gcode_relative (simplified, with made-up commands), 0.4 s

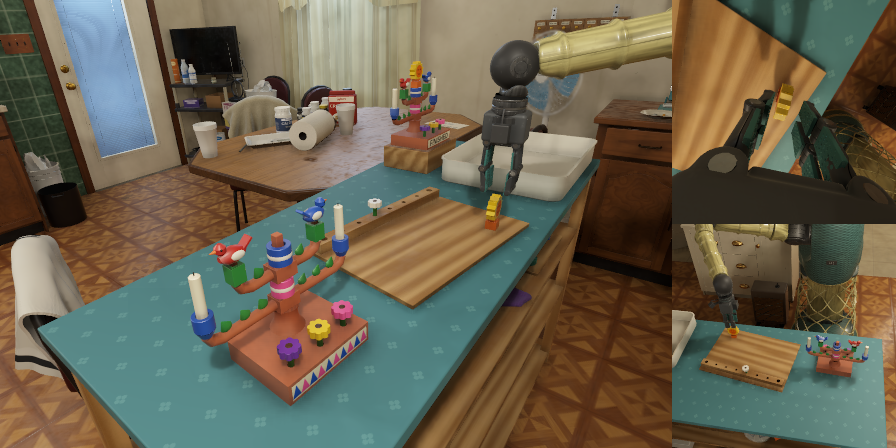R 693 -495 118, 1 0 -100, -100 1 -1, 35. Camera 503 370 436, 52 -73 -44, -83 -56 -5

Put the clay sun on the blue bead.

G91 G1 X1.0 Y1.5 Z-41.1 A0.0 B0.1 C1.3 S35.1
